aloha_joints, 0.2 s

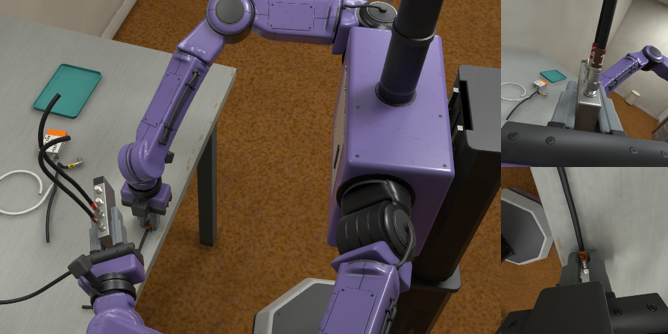R joints 95 2 55 76 -55 -68 5, 498 22 812, 0 0 -100, 99 -15 0, 16. L joints 136 78 28 108 35 -59 97, 505 223 1108, 31 -95 0, -92 -30 26, 24. Torso joints 764. Camera 231 833 2049, 4 -63 -78, -99 -11 4
[2.368, 1.361, 0.492, 1.884, 0.610, -1.023, 1.686, 0.26, 1.665, 0.042, 0.962, 1.325, -0.968, -1.193, 0.079, 0.17, 0.764]

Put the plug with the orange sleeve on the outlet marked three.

[2.369, 1.362, 0.492, 1.885, 0.610, -1.023, 1.685, 0.00, 1.665, 0.042, 0.961, 1.325, -0.968, -1.193, 0.079, 0.00, 0.764]
